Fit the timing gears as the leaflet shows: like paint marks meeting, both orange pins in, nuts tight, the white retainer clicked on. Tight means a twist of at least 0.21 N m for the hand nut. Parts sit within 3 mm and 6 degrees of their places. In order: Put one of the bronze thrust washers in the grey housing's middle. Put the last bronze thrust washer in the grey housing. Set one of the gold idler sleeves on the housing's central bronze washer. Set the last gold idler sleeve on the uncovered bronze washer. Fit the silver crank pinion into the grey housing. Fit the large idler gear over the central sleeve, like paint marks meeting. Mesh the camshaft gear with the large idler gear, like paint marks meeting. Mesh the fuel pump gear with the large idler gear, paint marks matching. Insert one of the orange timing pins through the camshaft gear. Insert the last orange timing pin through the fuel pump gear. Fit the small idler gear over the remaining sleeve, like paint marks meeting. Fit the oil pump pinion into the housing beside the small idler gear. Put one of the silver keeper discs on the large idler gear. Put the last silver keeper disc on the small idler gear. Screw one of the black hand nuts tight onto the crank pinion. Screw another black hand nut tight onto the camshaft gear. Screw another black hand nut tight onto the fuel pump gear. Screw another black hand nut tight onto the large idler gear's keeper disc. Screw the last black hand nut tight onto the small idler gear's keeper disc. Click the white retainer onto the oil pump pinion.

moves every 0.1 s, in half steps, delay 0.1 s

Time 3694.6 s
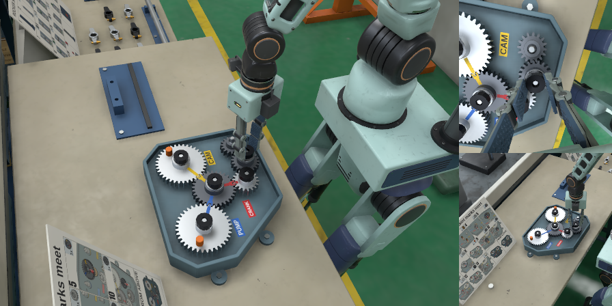C549 R524679410500600500572500570032e570535416

hold
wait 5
R500500500500500500514
R500500500500500500509
hold
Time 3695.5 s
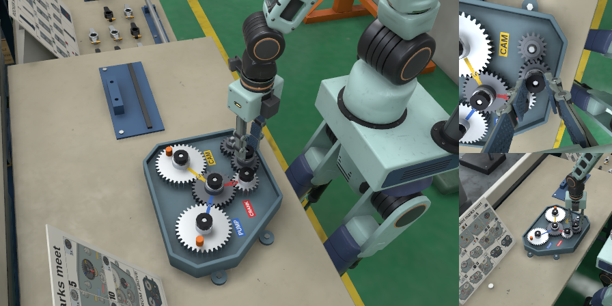C549 R524679410500600500572500570032e570535416

hold
hold
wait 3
R500500500500500500478
hold
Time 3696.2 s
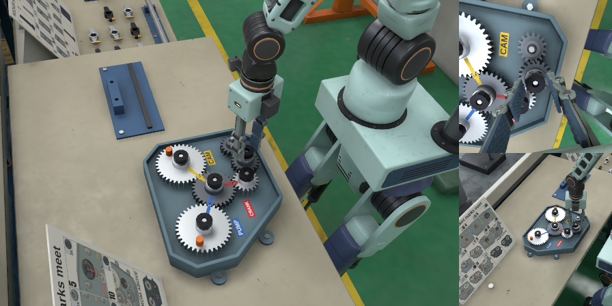C549 R524679410500600500572500570040e570535416

hold
hold
hold
hold
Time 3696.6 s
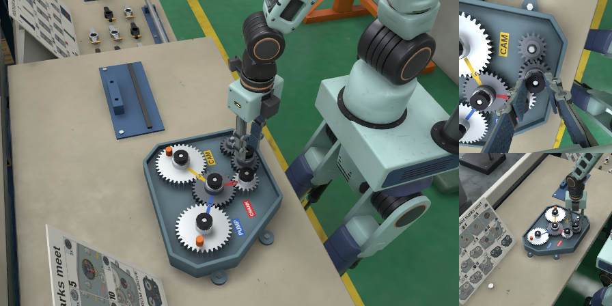C549 R524679410500600500572500570031e570535416

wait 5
R500500500500500500515
R500500500500500500509
hold
hold
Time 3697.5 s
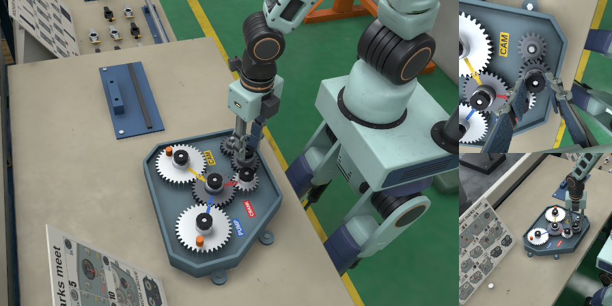C549 R524679410500600500572500570038e570535416

hold
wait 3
R500500500500500500478
hold
hold
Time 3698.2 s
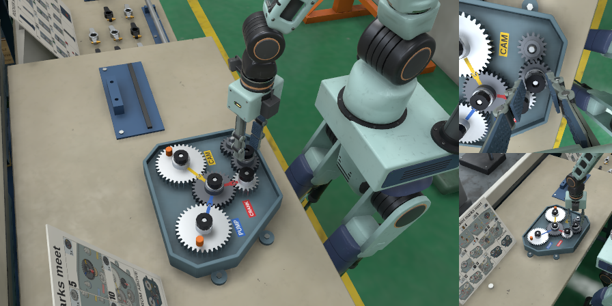C549 R524679410500600500572500570034e570535416

hold
hold
hold
hold
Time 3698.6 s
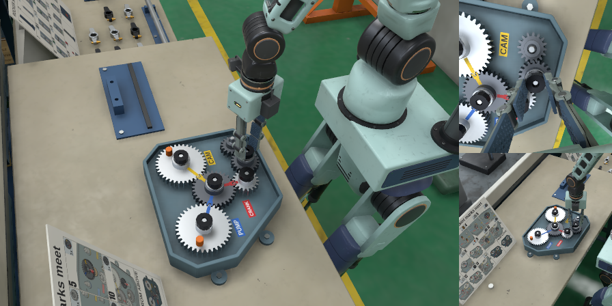C549 R524679410500600500572500570031e570535416

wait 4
R500500500500500500515
R500500500500500500509
hold
hold
